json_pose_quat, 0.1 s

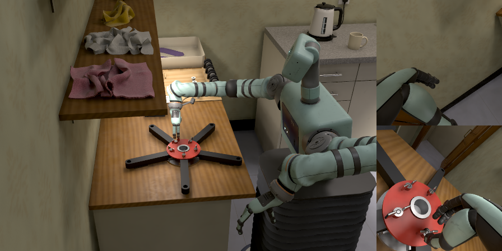R 510 -326 91, 0 0 -100, 21 98 0, 27, tips 13 20 104, 20 59 105, 5 59 105. L 361 469 311, 0 0 -100, -98 -18 0, 81, tips 13 10 103, 18 -89 104, 3 -90 105. Base. Camera 629 1225 1123, -9 -84 -54, -99 11 0
{"right": {"position": [0.510, -0.326, 0.091], "rotation": [0.002, -0.105, -0.994, 0.001], "gripper": 0.027, "thumb": [0.013, 0.020, 0.104], "index": [0.020, 0.059, 0.105], "middle": [0.005, 0.059, 0.105]}, "left": {"position": [0.361, 0.469, 0.311], "rotation": [0.001, 0.767, -0.641, -0.002], "gripper": 0.081, "thumb": [0.013, 0.010, 0.103], "index": [0.018, -0.089, 0.104], "middle": [0.003, -0.090, 0.105]}, "base": [0.000, 0.000, 0.000]}

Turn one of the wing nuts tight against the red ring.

{"right": {"position": [0.514, -0.324, 0.082], "rotation": [0.001, -0.116, -0.993, 0.003], "thumb": [0.013, 0.019, 0.105], "index": [0.020, 0.059, 0.106]}, "left": {"middle": [0.003, -0.089, 0.105]}}
